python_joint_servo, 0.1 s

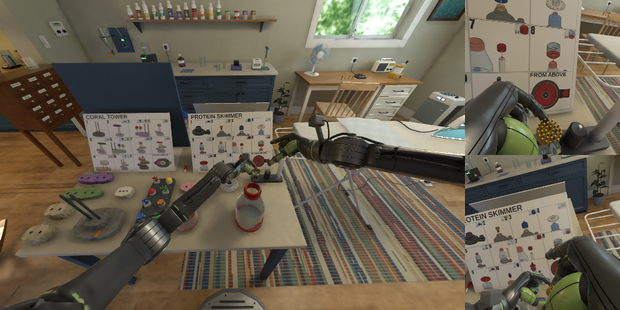R joints 110 63 -117 121 46 -30 120, 513 -141 271, 18 74 -65, 97 -25 -1, 69, tips 15 -10 124, 15 104 124, 6 44 74, -10 40 66, -22 39 60. L joints 41 4 -47 69 28 -39 65, 605 -111 72, 7 -74 -67, -100 -9 0, 18, tips 18 -24 124, 18 -67 126, 6 -45 62, -10 -43 56, -22 -42 51. Torso joints 447. Base. Head 0 42. Camera 107 -3 622, 74 0 -67, 0 -100 0
right.servo_j([1.914, 1.091, -2.041, 2.116, 0.807, -0.523, 2.092])
right.gripper.move(0.069)
right.move_thumb(0.015, -0.010, 0.124)
right.move_index(0.015, 0.104, 0.124)
right.move_middle(0.006, 0.044, 0.074)
right.move_ring(-0.010, 0.040, 0.066)
right.move_little(-0.022, 0.039, 0.060)
left.servo_j([0.722, 0.062, -0.828, 1.205, 0.489, -0.680, 1.138])
left.gripper.move(0.018)
left.move_thumb(0.018, -0.024, 0.124)
left.move_index(0.018, -0.067, 0.126)
left.move_middle(0.006, -0.045, 0.062)
left.move_ring(-0.010, -0.043, 0.056)
left.move_little(-0.022, -0.042, 0.051)
torso.move(0.447)
base.move(0.000, 0.000, 0.000)
head.move(-0.001, 0.732)

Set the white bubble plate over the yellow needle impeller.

right.servo_j([1.955, 1.001, -2.128, 2.012, 1.037, -0.434, 1.924])
right.gripper.move(0.063)
right.move_thumb(0.015, -0.006, 0.125)
right.move_index(0.015, 0.096, 0.126)
right.move_middle(0.006, 0.043, 0.075)
right.move_ring(-0.010, 0.040, 0.065)
right.move_little(-0.022, 0.039, 0.061)
left.servo_j([0.712, 0.127, -0.793, 1.351, 0.488, -0.785, 1.171])
left.gripper.move(0.002)
left.move_thumb(0.021, -0.050, 0.116)
left.move_index(0.020, -0.042, 0.116)
left.move_ring(-0.010, -0.043, 0.055)
